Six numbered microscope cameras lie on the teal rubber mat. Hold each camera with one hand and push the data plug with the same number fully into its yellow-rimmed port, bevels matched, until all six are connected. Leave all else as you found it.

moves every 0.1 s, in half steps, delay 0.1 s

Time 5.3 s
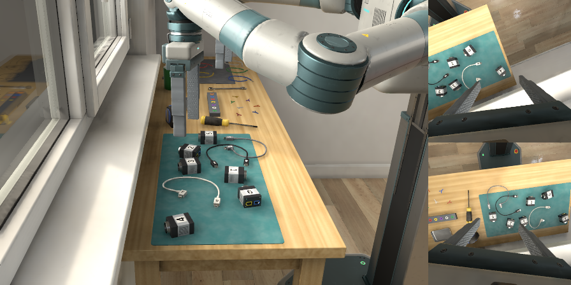C525 R508587572499600491472491405104e522539660 L489592466503599489477490403111e543542412

R482612396459618479469e503576490 L609632580474590468484e440484572
R483612394460618472500e510614481 L609632580474588464500e427508593
R484610397460616468477 L609630580476586460483e422522610
R486610398459612463500 L608628579478584457500e423546626
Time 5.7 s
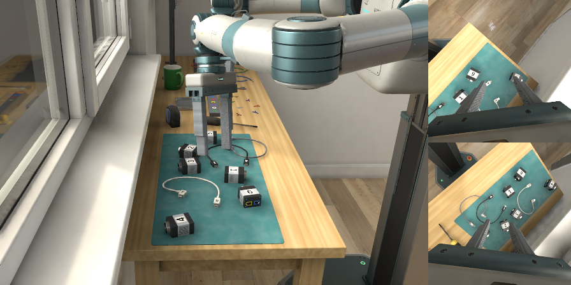C525 R505604557498596473421481441055e522551658 L505613478508595471434484426078e535538421

R485602404461604462500 L599620574479578458500e431562627
R487584421466586466500 L581604561485562463500e451572607
R492562442474564473500 L558584544490544472500e468562578
R497536462483540484500 L534558525
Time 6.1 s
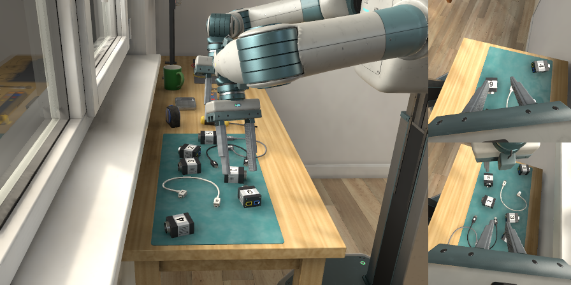C525 R502620542496590456400493494032e525571653 L520631489513589456408494461061e524546439

R499518479 L519538512
L509520505
hold
hold
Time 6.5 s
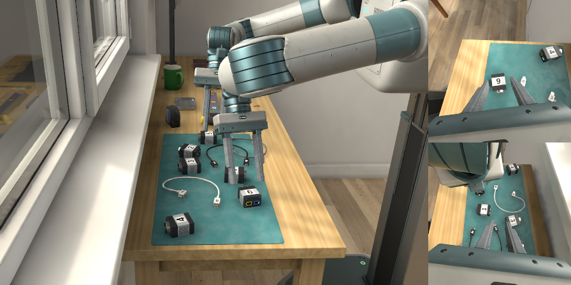C525 R501625538494587451401500512032e527577652 L524639492515586452404500471061e522551446

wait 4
R503496499 L503496499
hold
hold
L503498499
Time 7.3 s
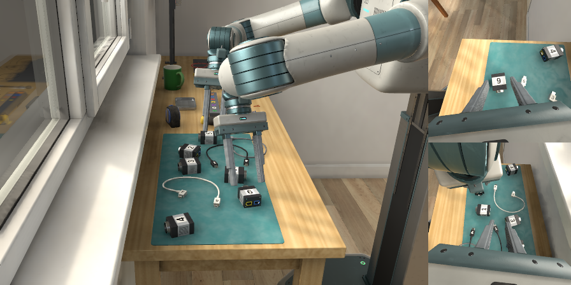C525 R501625538494587451401500512032e527577652 L524640492515587452404500471061e523552445

R503498499
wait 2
L504510500
L506522501
L508538502
L506546501
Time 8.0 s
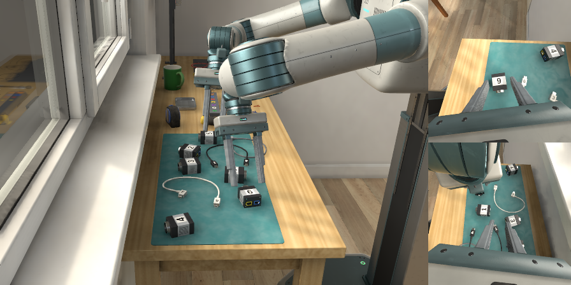C525 R502625538494587451401500512032e527577652 L525641492515587452404500471061e523553445

L504548500
L504544500
L502534501
L502522501
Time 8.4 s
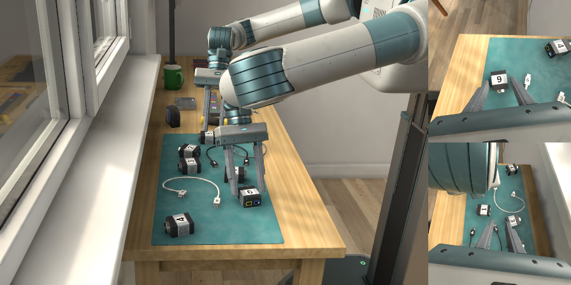C525 R501625538494587451401500512032e527577652 L525648492515586452404500471061e523557447

L502512501
hold
hold
L502502501500500500460
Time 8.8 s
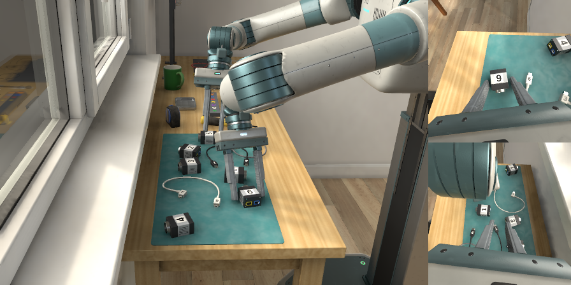C525 R502625538494587451401500512032e527577652 L525650493515586452404500471061e523559447

L502502501500500500460
L503502499500500500460
L503502499502500501490
L503502499502500501490
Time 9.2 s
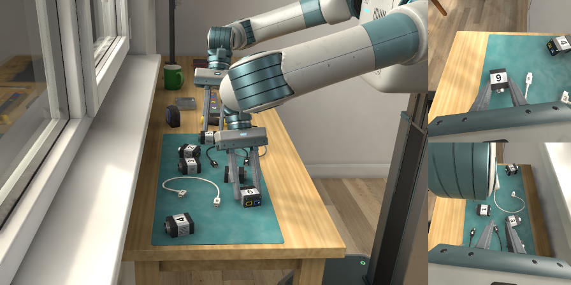C525 R501625538494587451401500512032e527577652 L525650493515586452404500471043e523559447

L503502499500500500490
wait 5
L503490499
L503476499
L501448498502502501500
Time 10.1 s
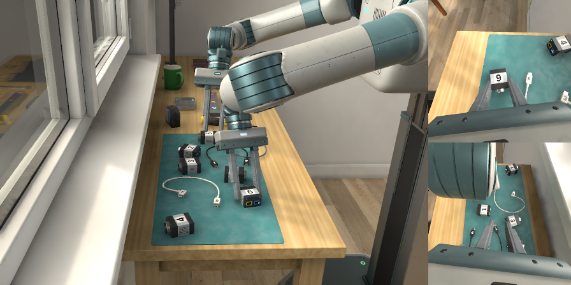C525 R502625538494587451401500512032e527577652 L525650493515586452404500471043e523559447

L501424498503504499500
L499422493509516496500
L497434485515532492500
L492458473524554488500e524452438
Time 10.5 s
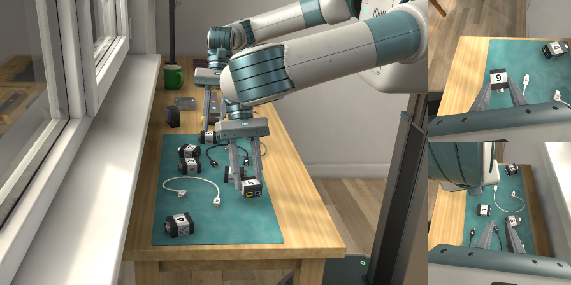C525 R501625538494587450401500512032e527577652 L525642493513587453404501474043e523554445

R502500496 L488478467531572484500
R504504479 L486494461535586485500
R506508454 L485500460534594486500
R509518410 L485502460534598491500
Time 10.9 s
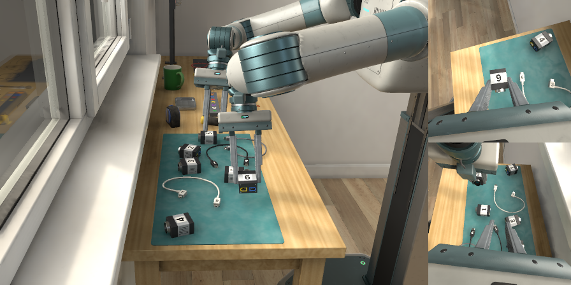C525 R501625537494587450401500512032e527577652 L523637488507592462401509506043e527547434

R512526369 L483500459531600496500
R516534337500500500500 L483500459530600500500
R516536319 L485500460526602502500e582474403
R517538317 L485500460521602507500
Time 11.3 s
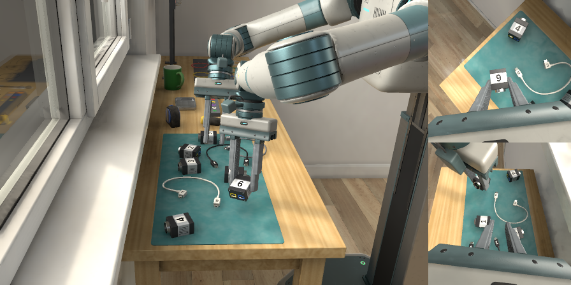C525 R502628521494587451401500512032e523581637 L520638482495598479417508555043e538544418

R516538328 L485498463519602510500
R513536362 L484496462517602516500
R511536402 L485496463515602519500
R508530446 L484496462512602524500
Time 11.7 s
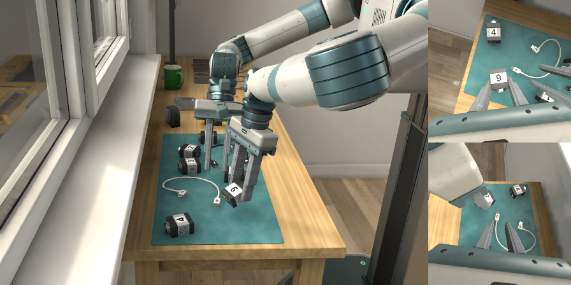C525 R504635495495587451401500512032e520586611 L518638476485599496457497590043e551540404

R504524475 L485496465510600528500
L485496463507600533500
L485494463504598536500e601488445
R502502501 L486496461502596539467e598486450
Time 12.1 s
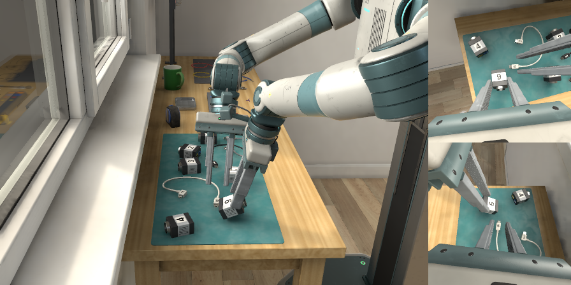C525 R505639488494587451401500512032e521588605 L515638470474596513509489599033e567539392

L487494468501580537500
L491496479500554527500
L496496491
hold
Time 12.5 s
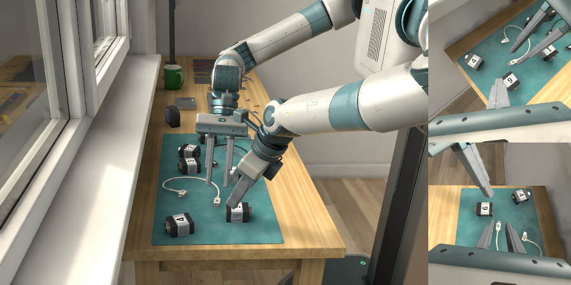C525 R505639487494587451401500512032e521589605 L513638465466590528552494585000e580537386

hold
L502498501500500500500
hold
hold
